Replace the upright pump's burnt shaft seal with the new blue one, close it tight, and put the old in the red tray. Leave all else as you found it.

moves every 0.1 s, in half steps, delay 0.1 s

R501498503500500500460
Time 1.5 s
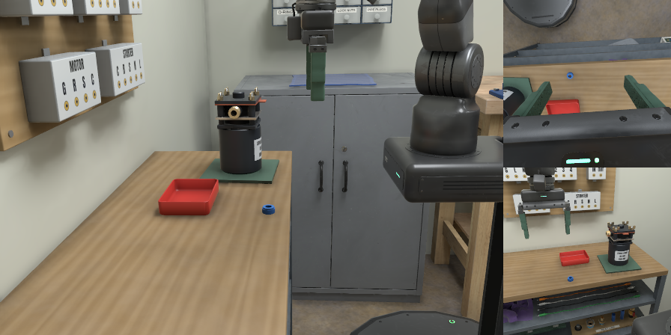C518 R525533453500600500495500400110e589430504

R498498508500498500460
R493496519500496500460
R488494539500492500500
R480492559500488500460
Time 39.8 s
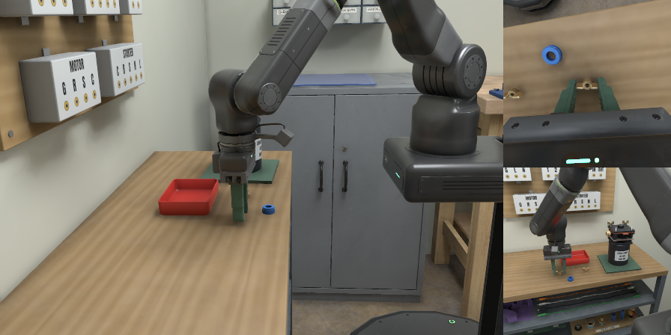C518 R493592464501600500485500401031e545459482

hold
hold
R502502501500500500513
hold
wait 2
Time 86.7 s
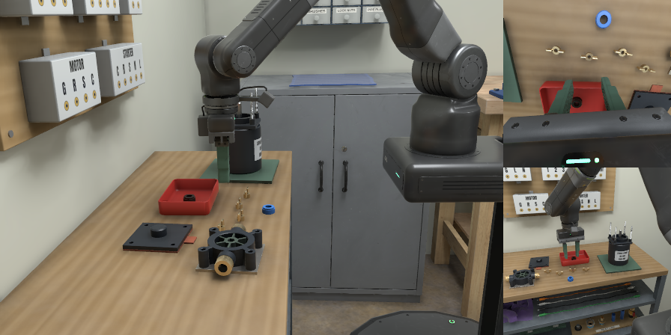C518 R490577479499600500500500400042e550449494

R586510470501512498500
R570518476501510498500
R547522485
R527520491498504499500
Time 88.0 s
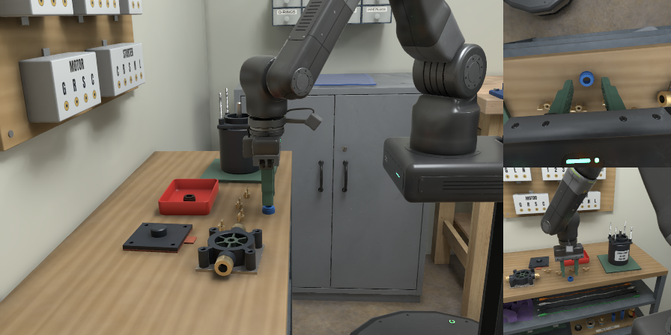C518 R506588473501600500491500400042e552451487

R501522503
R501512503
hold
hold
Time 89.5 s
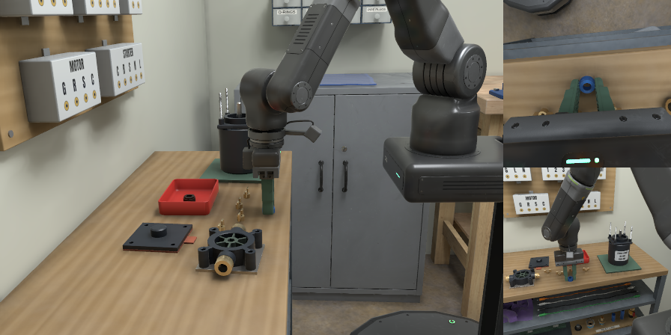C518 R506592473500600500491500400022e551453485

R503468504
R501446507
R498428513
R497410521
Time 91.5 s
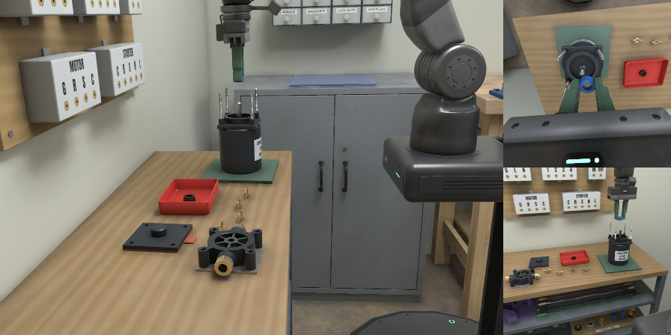C518 R492539537500600500491500400022e571432525

R499532506
R502532501
R503530499
R503518499
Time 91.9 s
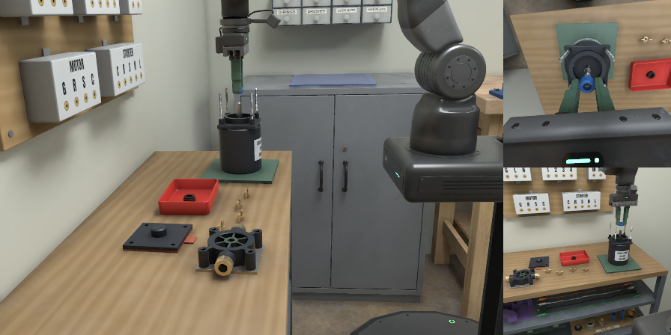C518 R491545537500600500491500400022e567434525

hold
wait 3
R503500499
hold
hold
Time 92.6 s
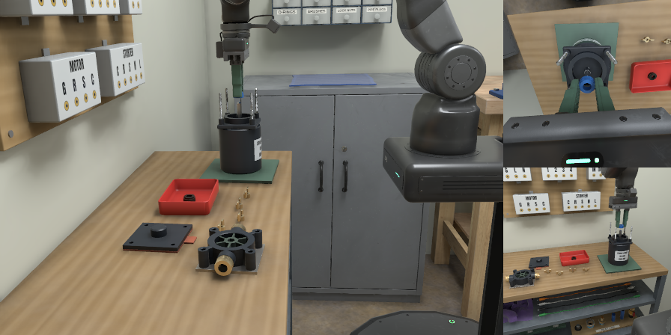C518 R492546537500600500491500400022e566434525

hold
R503506499500500500507
R503514499
R503516499
R503514499
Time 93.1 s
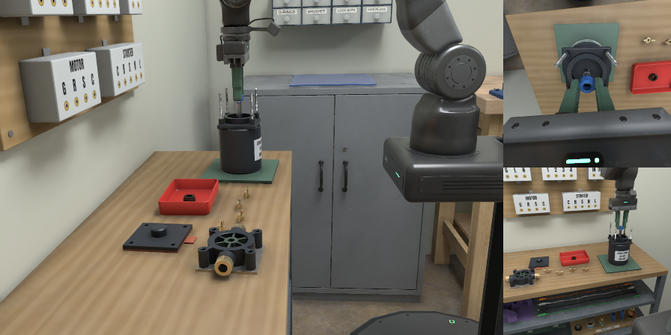C518 R492548537500600500491500400022e565434525

R503514499
R502512501500500500507
R502506501
hold
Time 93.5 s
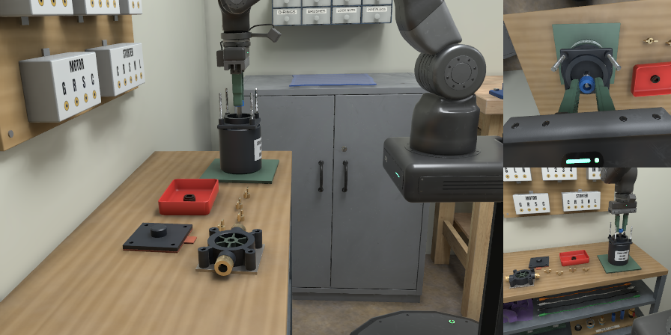C518 R492551537500600500491500400023e563435525

hold
R503512499
R503524499
R502532501
R502532501
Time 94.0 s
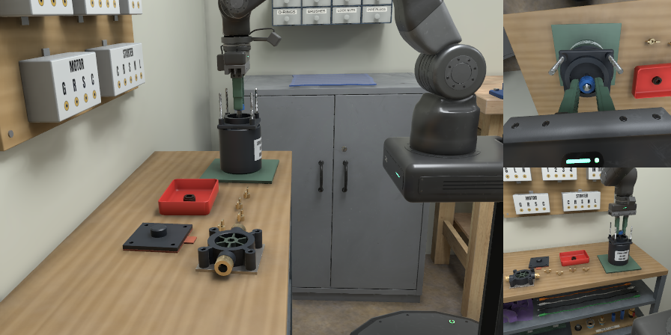C518 R492554537500600500491500400023e561436525

R502528501
R503518499
R503508499
hold
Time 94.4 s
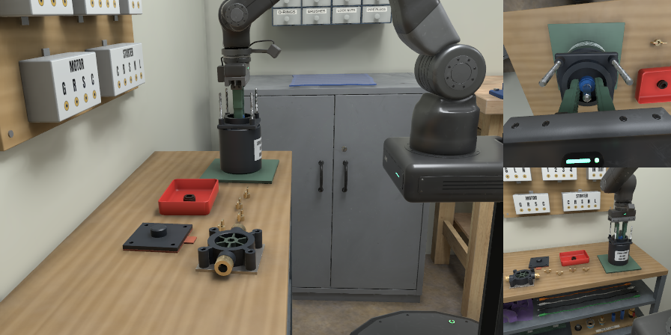C518 R492560537500600500491500400023e558438525

hold
R503500499500500500510
R503500499500500500508
hold
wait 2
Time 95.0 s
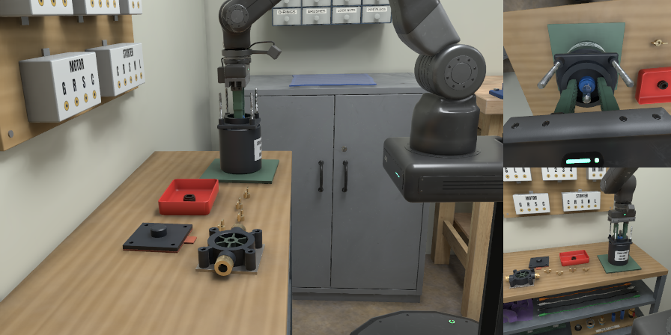C518 R492560537500600500491500400031e558438525

hold
R502490501
R502478501
R502460501
R502442501
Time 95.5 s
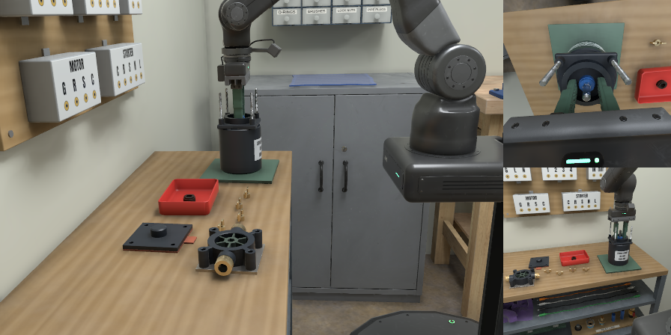C518 R492556537500600500491500400031e561436525

R502436501
R500438500
R501448498
R501464498500498500500
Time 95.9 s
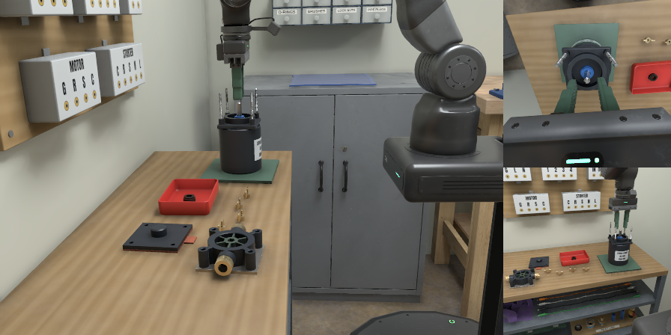C518 R492544537500600500491500400031e568433525

R502472492500494500540
R502470483500488500540
R502468463500482500540
R502474441500476500540
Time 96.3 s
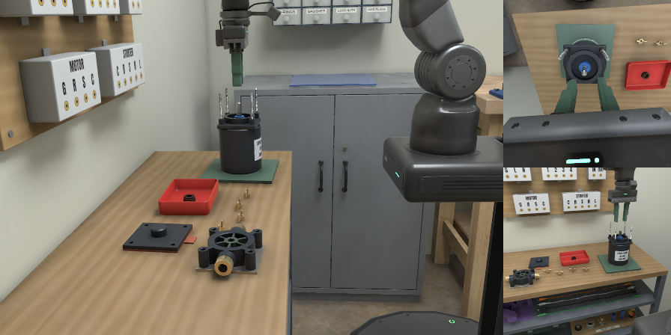C518 R492537534500600500498500400031e571432524

R499484420500470500540
R499496406500466500540
R499508397500464500539
R499516397497464501500
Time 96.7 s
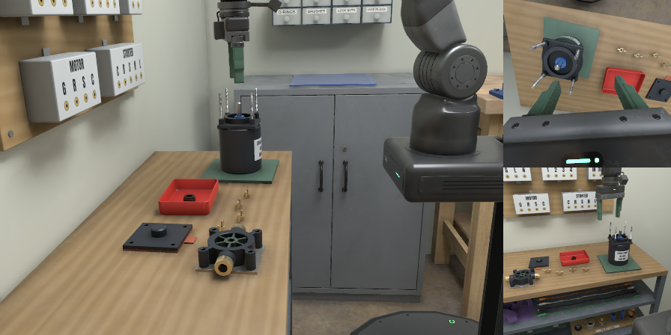C518 R491536513500600501524501403110e572432518

R501524398497462501500
R501528398500462500500
R499530397500464500500
R500532400498464499500
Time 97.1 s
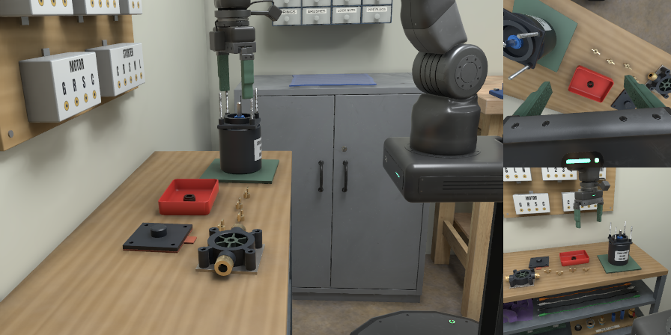C518 R491541494500600501547501412110e568435509

R501534402498462499500
R500536404497462501500
R498538403497464501500
R500540404500464500500
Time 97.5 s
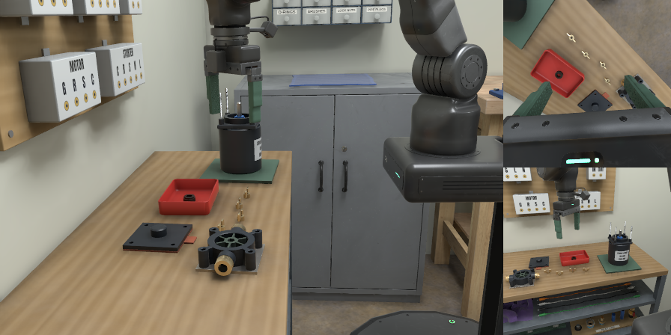C518 R491548472500600500570500428110e563440497

R500544404500464500500
R501546407497464501500
R500546409497462501500
R500548409499462502500
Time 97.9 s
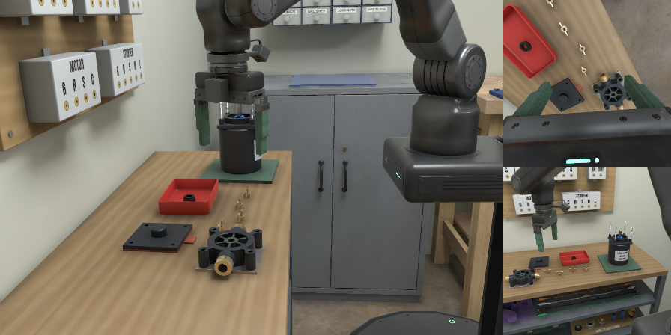C518 R490558451500600500586500450110e558449484

R500552413500464500500
R500554422498466499500
R500554436497472501500
R502550450499478502500
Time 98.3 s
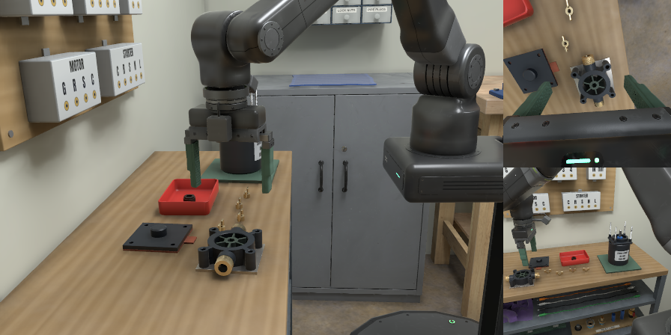C518 R490570433501600500597499474110e553459472

R501542465499484502500
R502532479
R502520492498496499500
R501508498
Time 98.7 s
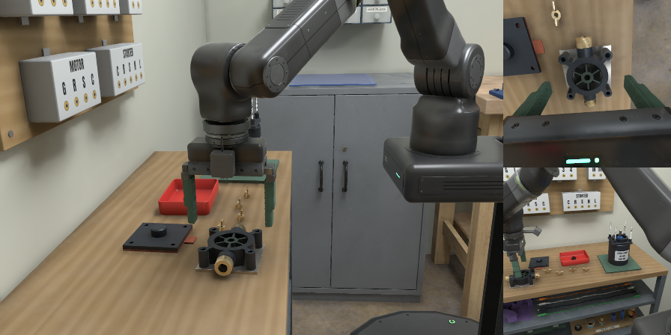C518 R490579426500600500599500484110e551465467

hold
hold
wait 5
R503508504
R503520504
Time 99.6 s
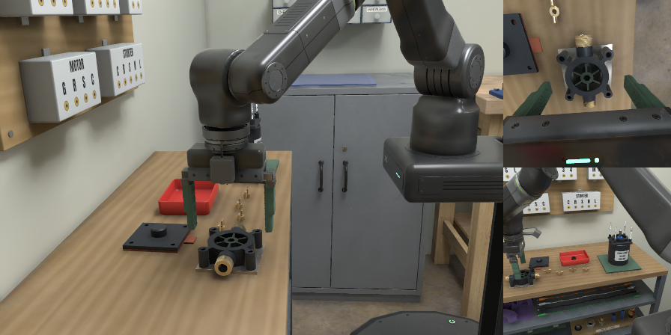C518 R490580426500600500599499485110e551465467

R501536503
R502544501
R502540501
R504530502
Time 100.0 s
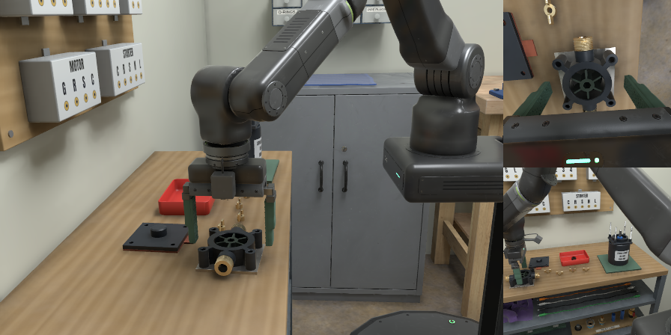C518 R490589426501600500599499485110e549470464

R503522504
R502514501
R502506501
hold
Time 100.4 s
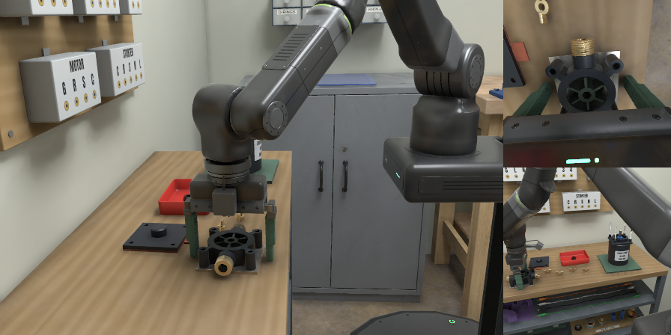C518 R490593426501600500599499484110e548472463

hold
R501500503500500500460
R501500503500500500460
R502500501500500500460
hold
R502500501500500500460
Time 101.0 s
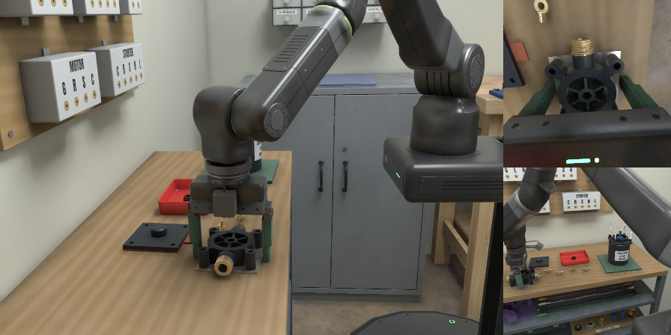C518 R490593426500600500599500485094e548472463

R501500503500500500490
R501500503500500500490
R501500503500500500490
hold
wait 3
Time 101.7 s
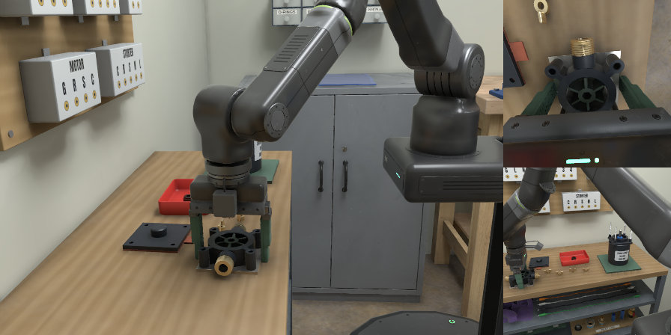C518 R490593426500600500599500485094e548472463

R501492503
R501482503
R501468503
R500454504
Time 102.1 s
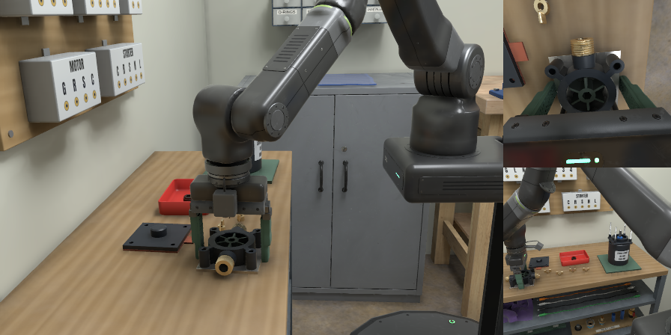C518 R490592426501600500599499485094e548471464

R503440508
R502424514
R502412523
R500406531
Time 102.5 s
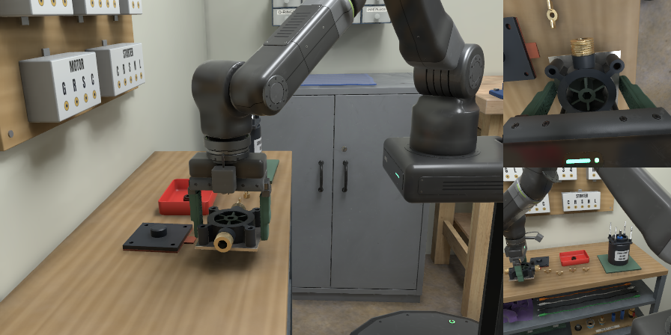C518 R490579428500600500599500485094e552462470

R503406544
R503406557
R503412571
R502418579
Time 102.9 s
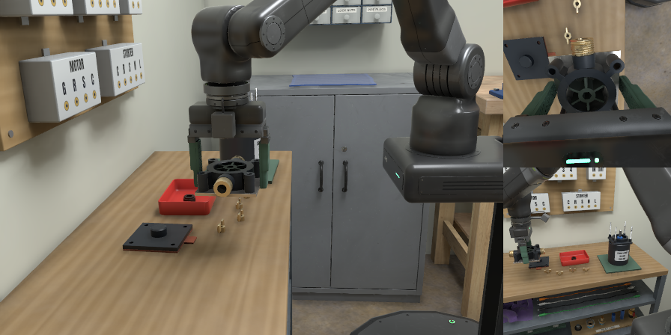C518 R490559441500600500599500485094e558450481

R503428586
R503434590
R505442596
R504448597
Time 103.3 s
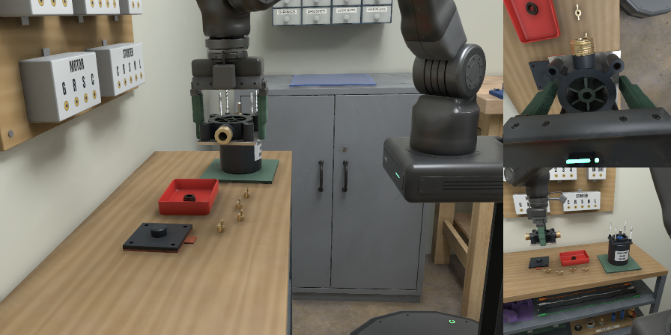C518 R490546460500600500599500485094e564441494

R504456602
R503460604
R505464605
R505466605
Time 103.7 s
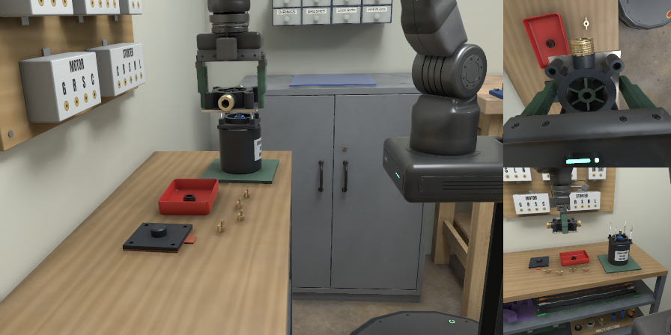C518 R491539479500600500599500485094e569435506

R504470606
R503476608
R503480608
R503484608
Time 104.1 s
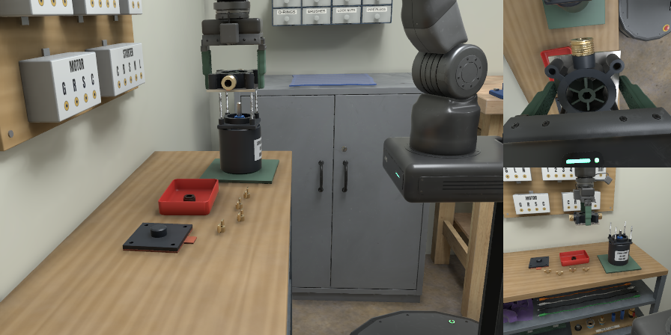C518 R491535501500600500599500485094e572432515

R504490606
R503496604
R502500592
R504504580
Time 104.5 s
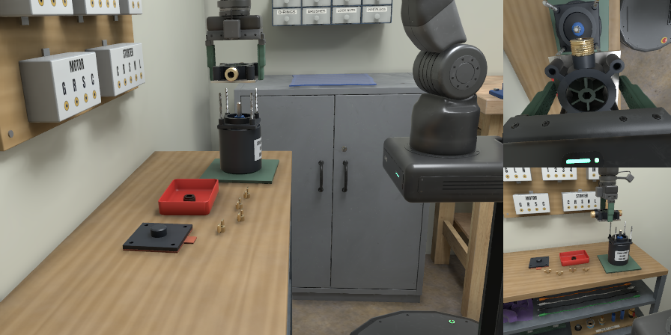C518 R492534524500600500599500485094e573431522

R503510562
R501514547
R501514530
R501508516
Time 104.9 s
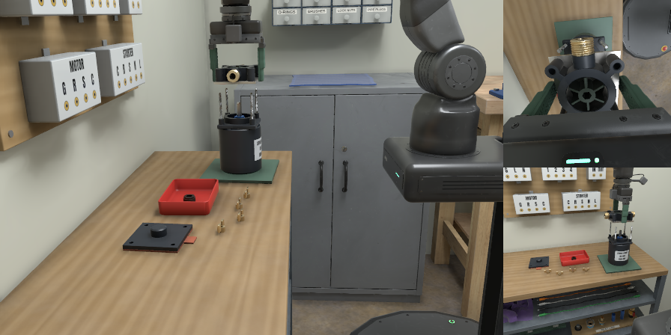C518 R492538536500600500599500485094e570432525

R502500505
R504496502500502500500
R502494501
hold
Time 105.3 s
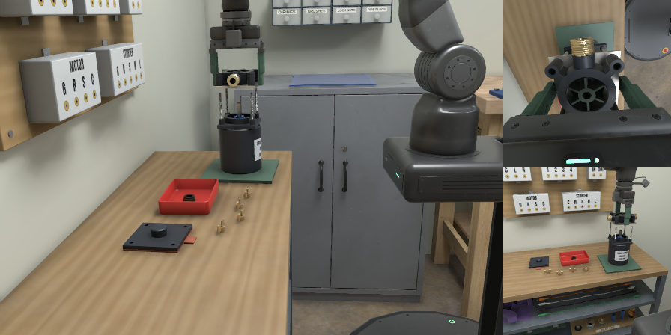C518 R492540537500600500599500484094e570432526

hold
R503498499
R503502499
R501506498
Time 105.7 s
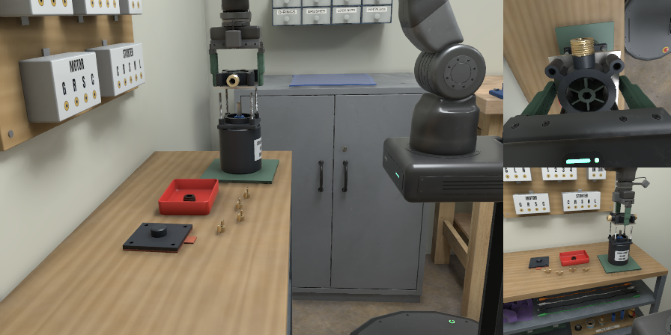C518 R492541537501600500599499484094e569433526

R500506500
R503506499
R504504500
hold
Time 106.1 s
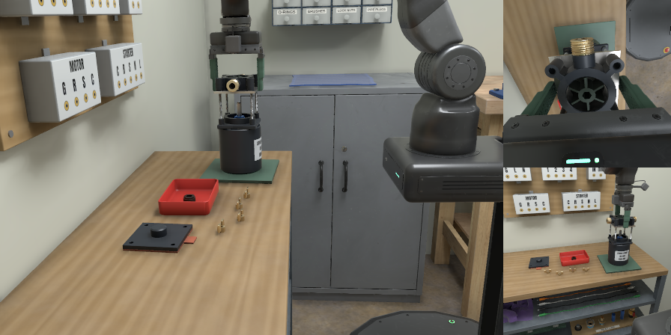C518 R492544537500600500599500484094e568433525

hold
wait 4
R501494498
hold
hold
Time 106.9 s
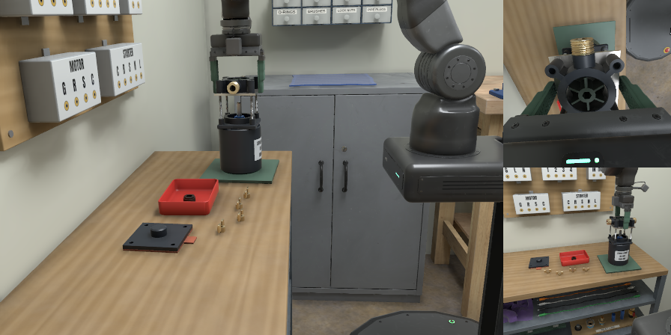C518 R492544537500600500599500484094e567433525

hold
R503498499
R503506499
R503518499
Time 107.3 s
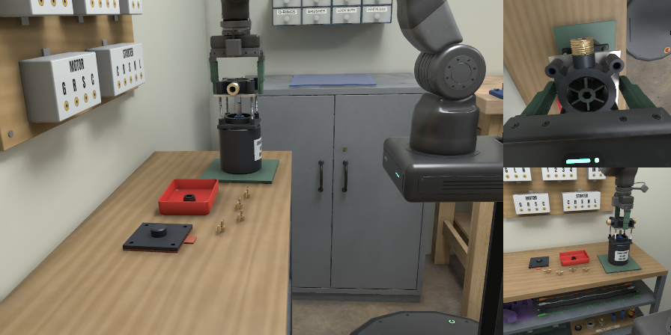C518 R492545537500600500599500484094e567434525

R503526499
R502530501
R503528499
R503522499
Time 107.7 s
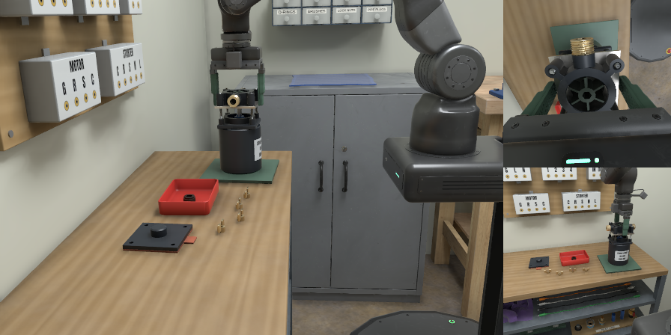C518 R492553537501600500599499484094e562436525

R503516499
R504512500
R503506499
R502500501
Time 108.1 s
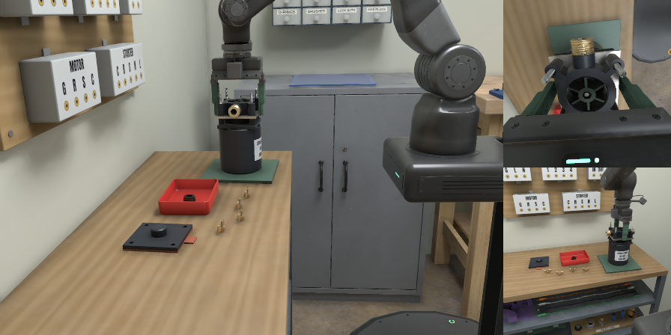C518 R492557537500600500599500484094e560437525

hold
hold
R503500499500500500513
hold
hold
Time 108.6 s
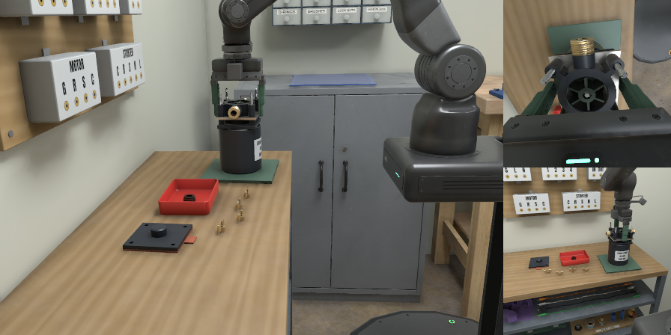C518 R492557537500600500599500484107e560437525

hold
R502492501
R502478501
R502460501
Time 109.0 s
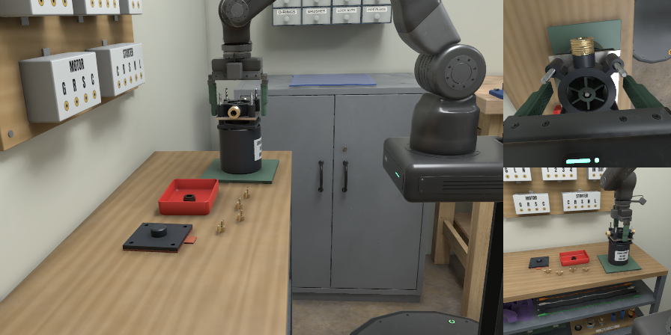C518 R492556537500600500599500484107e561436525

R503444499
R503438499
R502444501
R502458501
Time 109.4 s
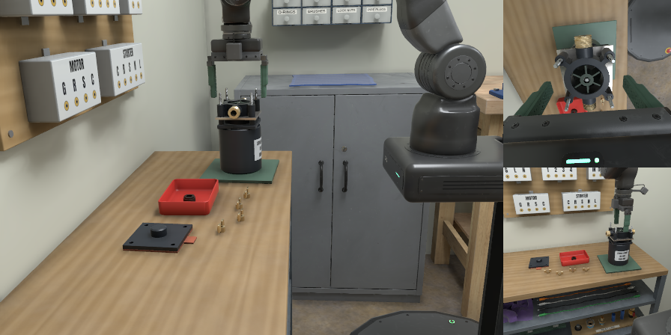C518 R492543537500600500599500484107e568433525

R501468498498504499500
R499466493500510500503
R495454487500518500500
R492446471500524500500
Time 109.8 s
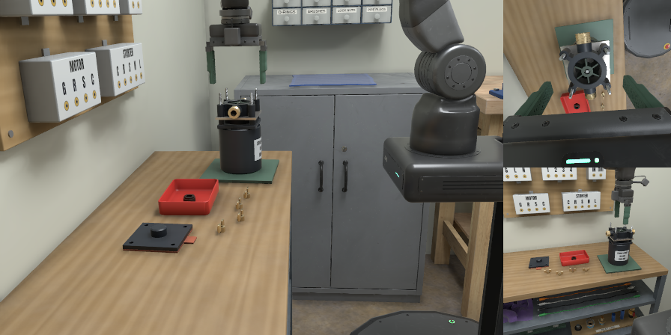C518 R491536536500600500597500477110e571432525

R485444453500528500500
R476452430500532500500
R469468414500536500500
R467488404500536500500
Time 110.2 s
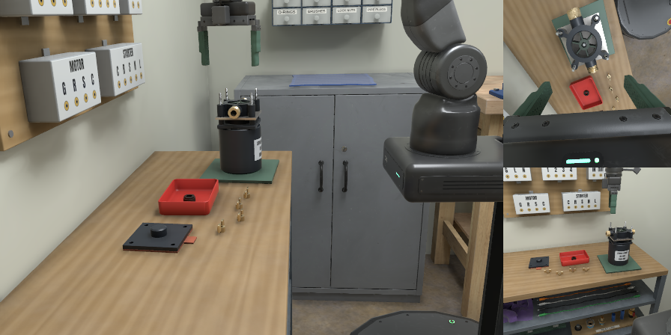C518 R486526522500600500589500454110e571432521

R466504401498536499500
R465516403498538499500
R464524405499538502500
R466530406499538502500
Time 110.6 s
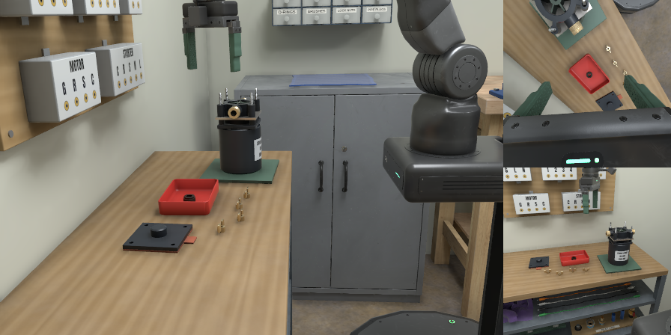C518 R477530498500600501570500429110e563436512

R468534406499536502500
R469540409497536501500
R470544412497538501500
R470550414500538500500
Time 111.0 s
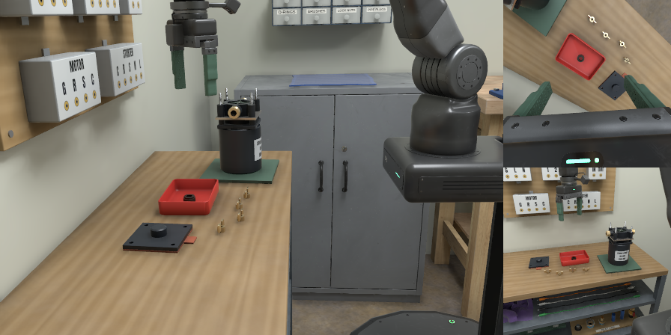C518 R471538480500600500551500414110e554444502

R470554416500536500500
R470558419499536502500
R472562424499538502500
R474570430497538501500
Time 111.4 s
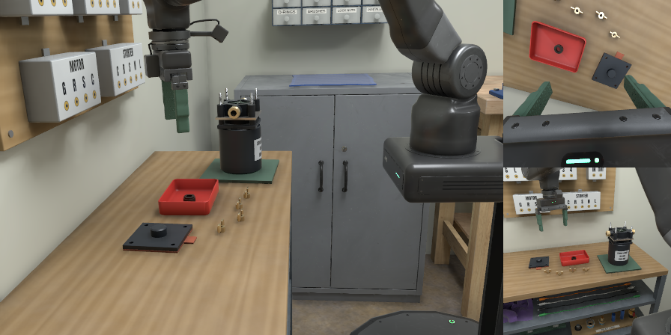C518 R464550462500600501525501403110e544455490

R476576435497538501500
R480578441499536502500
R483578452499534502500
R487576463499530502500
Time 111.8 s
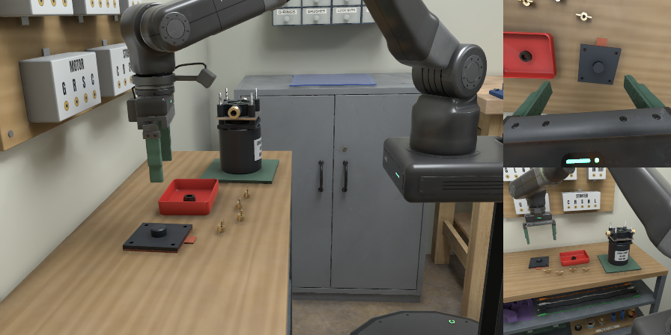C518 R459568449500600500498500400110e537469480

R492568476500522500500
R495554487498514499500
R498540495497508501500
R501524498499504502500
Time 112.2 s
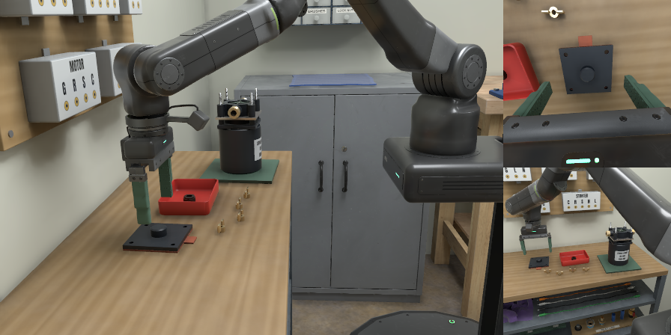C518 R457581445500600500485500401110e533477476

hold
R502500501
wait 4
R503496504
hold
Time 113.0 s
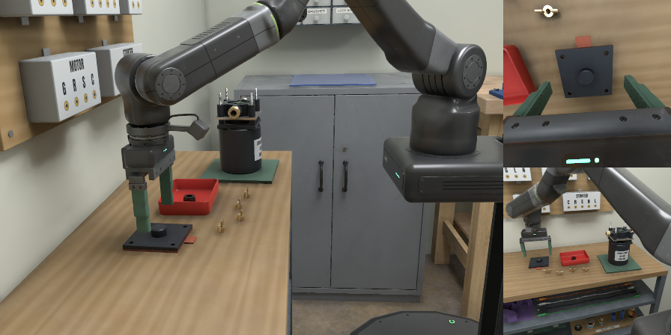C518 R457582445500600500485500401110e532477476

hold
hold
R502514501
R502530501
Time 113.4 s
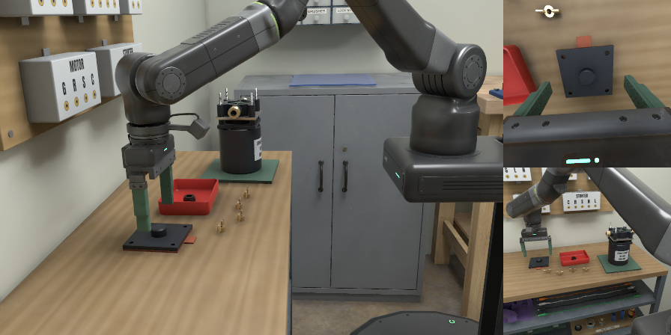C518 R458583445500600500485500401110e532478476

R502542501
R501540503
R503532504
R502520501
